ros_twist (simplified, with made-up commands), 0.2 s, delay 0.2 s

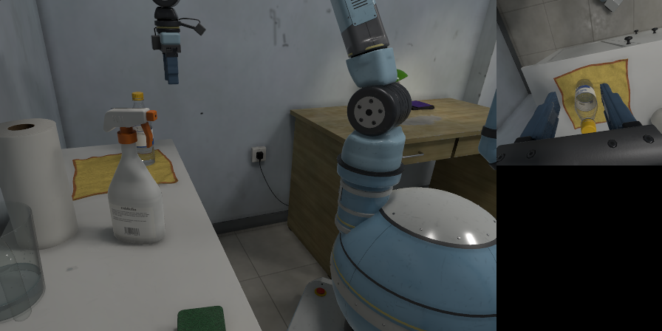R 721 173 255, 0 0 -100, -70 71 0, 60. Camera 103 982 419, 38 -83 -40, -91 -42 2

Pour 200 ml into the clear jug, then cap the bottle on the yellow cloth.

finished: true
